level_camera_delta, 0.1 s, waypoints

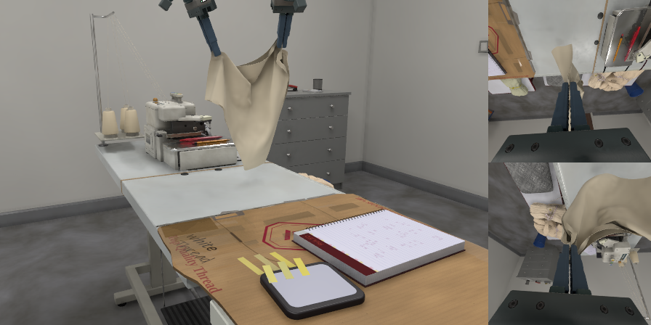R 106 -52 1173, -6 83 56, -99 3 -16, 2. L -76 -28 1111, 33 93 17, -47 0 88, 3. Camera 335, 0 24 97, 100 0 0

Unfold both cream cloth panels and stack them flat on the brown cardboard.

R500500500500500500498 L500501500500499502497
